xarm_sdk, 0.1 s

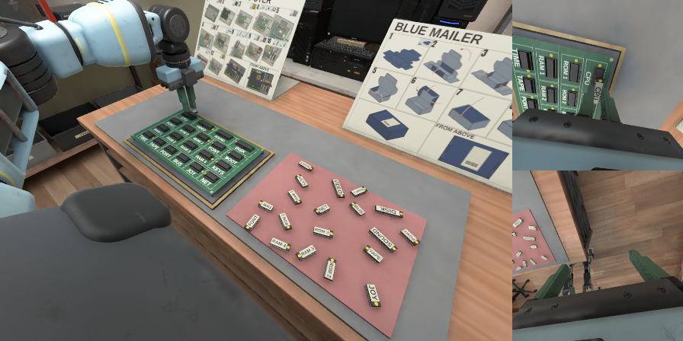R 436 -317 283, 0 0 -100, 0 -100 0, 110. L 521 578 67, 0 -1 -100, 100 -2 0, 13. Base. Head 39 46. Camera 190 51 409, 53 44 -73, 63 -77 0
right.set_servo_cartesian([435.8, -316.6, 283.4, 180.0, 0.0, 0.0])
right.set_gripper_position(850)
left.set_servo_cartesian([521.2, 578.1, 67.2, 179.9, 0.5, 89.1])
left.set_gripper_position(102)
base.move(0.0, 0.0, 0.0)
head.move(39.3, 46.5)

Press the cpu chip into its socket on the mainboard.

right.set_servo_cartesian([435.6, -316.8, 283.4, 180.0, 0.0, 0.0])
left.set_servo_cartesian([521.4, 585.8, 65.2, 180.2, 0.1, 90.1])
left.set_gripper_position(69)
head.move(39.2, 46.4)
